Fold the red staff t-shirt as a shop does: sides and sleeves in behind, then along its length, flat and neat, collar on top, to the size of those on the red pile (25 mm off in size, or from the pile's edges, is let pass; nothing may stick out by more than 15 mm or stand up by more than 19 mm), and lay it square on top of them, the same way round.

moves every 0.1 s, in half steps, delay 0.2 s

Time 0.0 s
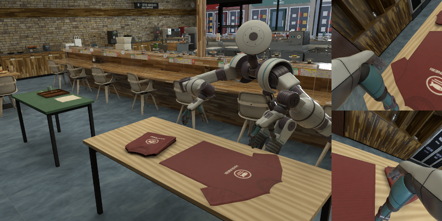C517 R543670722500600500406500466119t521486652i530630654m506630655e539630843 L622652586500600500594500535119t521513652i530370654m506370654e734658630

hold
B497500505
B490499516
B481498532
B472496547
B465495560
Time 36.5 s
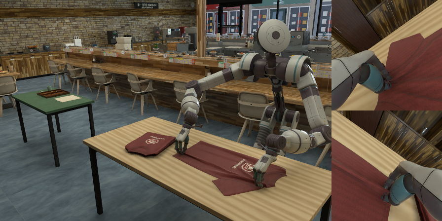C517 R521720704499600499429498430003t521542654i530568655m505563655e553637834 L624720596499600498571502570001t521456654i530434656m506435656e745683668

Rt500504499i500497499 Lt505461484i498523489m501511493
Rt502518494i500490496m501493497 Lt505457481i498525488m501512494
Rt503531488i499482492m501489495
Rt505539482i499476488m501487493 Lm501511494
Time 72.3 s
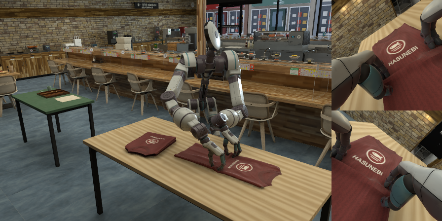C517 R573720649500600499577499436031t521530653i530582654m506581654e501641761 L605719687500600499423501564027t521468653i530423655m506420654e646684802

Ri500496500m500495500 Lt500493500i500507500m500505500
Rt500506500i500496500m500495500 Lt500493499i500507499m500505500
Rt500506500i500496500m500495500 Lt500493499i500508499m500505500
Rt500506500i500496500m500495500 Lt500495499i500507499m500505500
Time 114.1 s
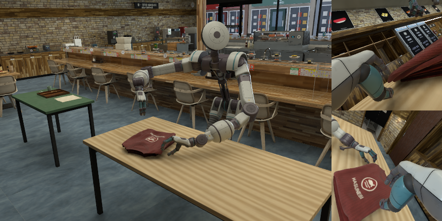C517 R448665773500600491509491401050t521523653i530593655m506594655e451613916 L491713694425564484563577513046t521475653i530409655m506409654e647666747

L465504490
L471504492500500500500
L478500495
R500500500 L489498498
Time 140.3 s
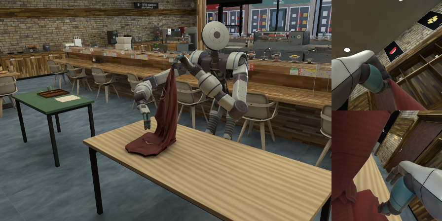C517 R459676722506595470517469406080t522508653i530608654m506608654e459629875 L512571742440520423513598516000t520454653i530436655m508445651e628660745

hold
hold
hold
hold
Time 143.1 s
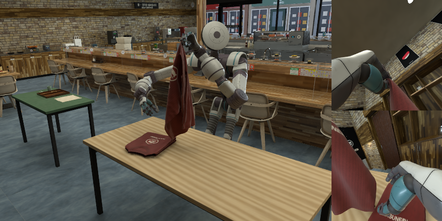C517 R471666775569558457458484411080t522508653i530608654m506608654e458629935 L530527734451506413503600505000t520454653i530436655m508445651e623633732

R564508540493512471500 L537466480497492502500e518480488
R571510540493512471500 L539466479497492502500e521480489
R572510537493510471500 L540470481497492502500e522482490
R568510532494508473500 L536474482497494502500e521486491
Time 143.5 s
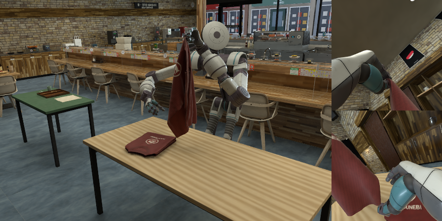C517 R484666783576540448448490415080t522508653i530608654m506608654e462632947 L538520729456503410502600503000t520454653i530436655m508445651e627628730

R563512528495508477500 L530478483498494501500e518488491
R553508523495506482500 L525482486498496501500e516490495
R543506518497504485500e532540524 L521484491498496501500e514492496
R532506513497504488500e527538516 L516490492e512496497
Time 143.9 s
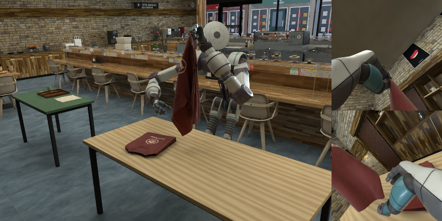C517 R498668789578524442441497419080t522508653i530608654m506608654e469639955 L545514726460501408501600501000t520454653i530436655m508445651e631625728

R522506507497502492500e519526511 L510494493498498501500e508496497
R511502502e509514503 L505498497
Re503506501
hold
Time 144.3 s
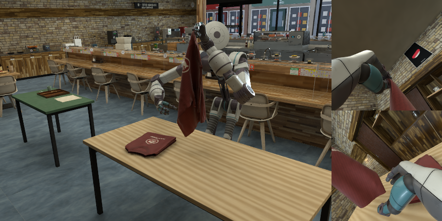C517 R504668791578518440439500421080t522508653i530608654m506608654e473644957 L548513724462500408500600500000t520454653i530436655m508445651e633625728

hold
hold
hold
hold
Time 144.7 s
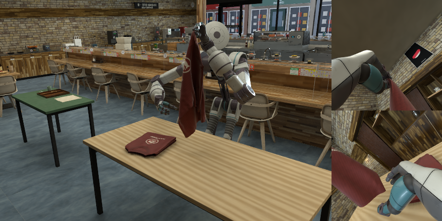C517 R504668791578517440439500421080t522508653i530608654m506608654e473645957 L548512724462500408500600500000t520454653i530436655m508445651e633625728

hold
hold
L500498500
hold
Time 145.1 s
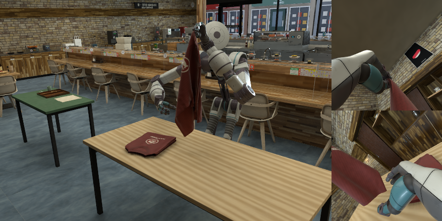C517 R504668791578517440439500421080t522508653i530608654m506608654e473645957 L548513724462500408500600500000t520454653i530436655m508445651e633625728

hold
hold
hold
hold
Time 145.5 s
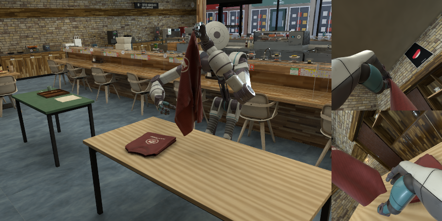C517 R504668791578517440439500421080t522508653i530608654m506608654e473645957 L548512724462500408500600500000t520454653i530436655m508445651e633625728

hold
hold
hold
hold
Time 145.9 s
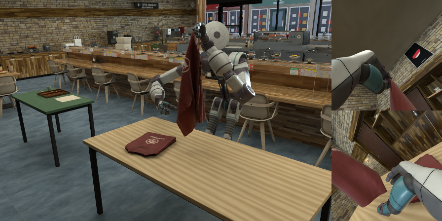C517 R504668791578517440439500421080t522508653i530608654m506608654e473645957 L548512724462500408500600500000t520454653i530436655m508445651e633625728

hold
hold
hold
hold
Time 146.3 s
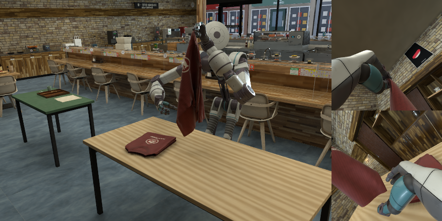C517 R504668791578517440439500421080t522508653i530608654m506608654e473645957 L548512724462500408500600500000t520454653i530436655m508445651e633625728

hold
hold
hold
hold
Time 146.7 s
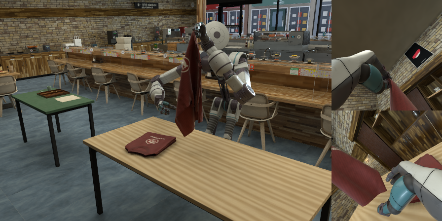C517 R504668791578517440439500421080t522508653i530608654m506608654e473645957 L548512724462500408500600500000t520454653i530436655m508445651e633625728

hold
hold
hold
hold
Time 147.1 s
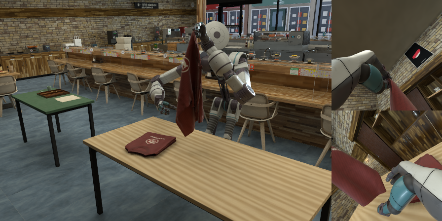C517 R504668791578517440439500421080t522508653i530608654m506608654e473645957 L548512724462500408500600500000t520454653i530436655m508445651e633625728

hold
hold
hold
hold
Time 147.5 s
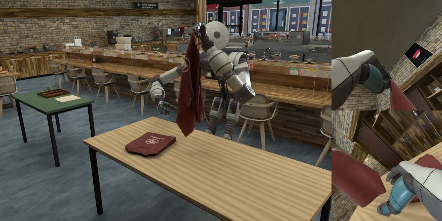C517 R504668791578517440439500421080t522508653i530608654m506608654e473645957 L548512724462500408500600500000t520454653i530436655m508445651e633625728

hold
hold
hold
hold
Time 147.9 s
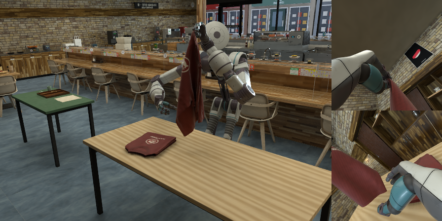C517 R504668791578517440439500421080t522508653i530608654m506608654e473645957 L548512724462500408500600500000t520454653i530436655m508445651e633625728

hold
hold
hold
R503500501500502500500 L500498500500496500500
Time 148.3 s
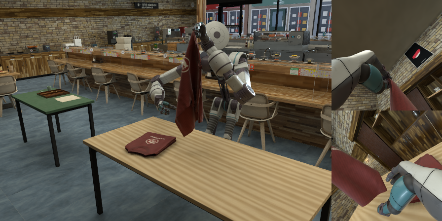C517 R504668791578517440439500421080t522508653i530608654m506608654e473645957 L548512724462500408500600500000t520454653i530436655m508445651e633625728

R507500500500504500500 L500498500500492500500
R513500501500506500500 L501496502500488500500
R514500500500506500500 L503496501500484500500
R519500500500508500500 L503494501500478500500
R523500499500510500500 L503492498501474502500
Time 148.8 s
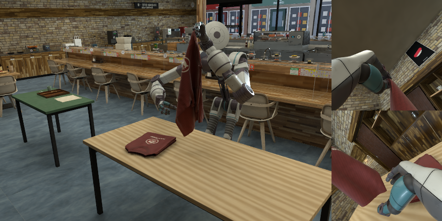C517 R506668791576517438437500423080t522508653i530608654m506608654e473644958 L549512724468500405500600499000t520454653i530436655m508445651e629623728

R526500500500512500500 L503492498501472502500e468474502
R528500499500512500500e488484493 L503492498500472500500
R528498499500512500500e486484490 L503490498500470500500
R528498499500512500500 L502492496500470500500
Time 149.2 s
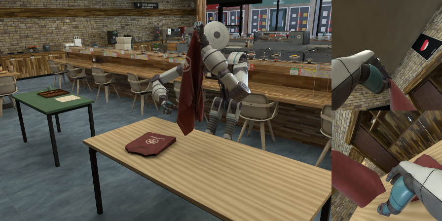C517 R511668791570517431430500428080t522508653i530608654m506608654e472642957 L551510723488500401500600500000t520454653i530436655m508445651e623618728

R527500501500512500500 L502494496500470500500
R526500500500512500500 L503492498500470500500
R528500499500512500500 L505492497500472500500
R528500499500512500500 L504490495500472500500e482472502
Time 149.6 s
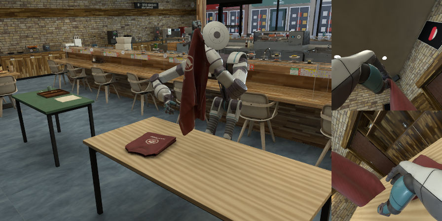C517 R517668790564517425424500435080t522508653i530608654m506608654e470642955 L552509723510500401500600500000t520453653i530436655m508445651e616614729

R528500499500512500500 L504492495500472500500e484472501
R526500500500512500500 L504492495500472500500e482474502
R522502500500510500500 L502494496500476500500
R517498501500506500500 L501492497500482500500
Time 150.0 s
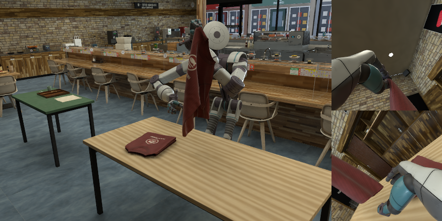C517 R522668790558517420419500442080t522508653i530608654m506608654e471646953 L554507722528500404500600500000t520453653i530436655m508445651e613609730

R514500500500504500500 L502494499500486500500
R510500501500504500500 L503498498500490500500
R504500499
R502500499
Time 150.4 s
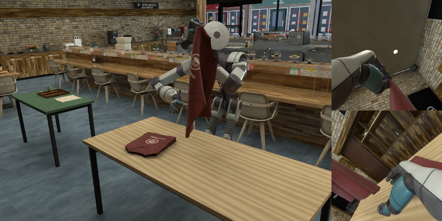C517 R525668790553517417416500446080t522508653i530608654m506608654e473649951 L555506722541500409500600500000t520453653i530436655m508445651e611606730

hold
L498498501
hold
hold
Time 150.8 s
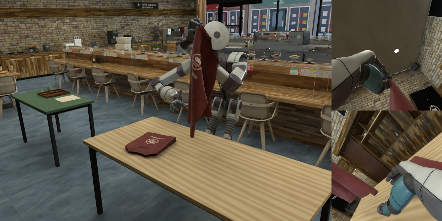C517 R525668790553517417416500446080t522508653i530608654m506608654e473649951 L555506722541500409500600500000t520453653i530436655m508445651e611606730

hold
hold
hold
hold
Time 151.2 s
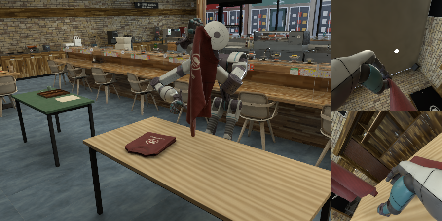C517 R525668790553517417416500446080t522508653i530608654m506608654e473649951 L555506722541500409500600500000t520453653i530436655m508445651e610606730

hold
hold
hold
hold
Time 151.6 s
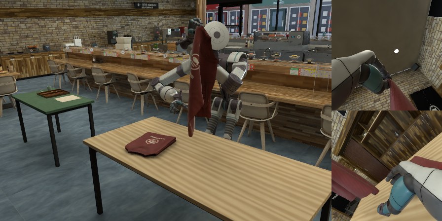C517 R525668790553517417416500446080t522508653i530608654m506608654e473649951 L555506722541500409500600500000t520453653i530436655m508445651e610606730

hold
hold
hold
hold
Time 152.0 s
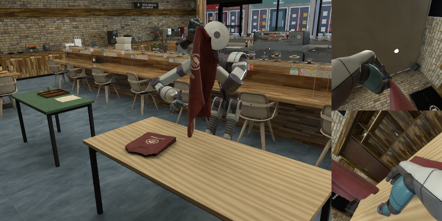C517 R525668790553517417416500446080t522508653i530608654m506608654e473649951 L555506722541500409500600500000t520453653i530436655m508445651e610606730

hold
hold
hold
hold
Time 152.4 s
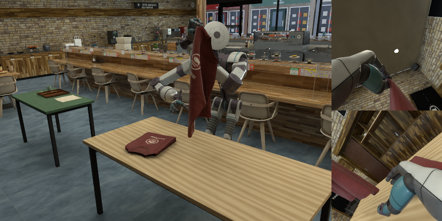C517 R525668790553517417416500446080t522508653i530608654m506608654e473649951 L555506722541500409500600500000t520453653i530436655m508445651e610606730

hold
hold
hold
hold
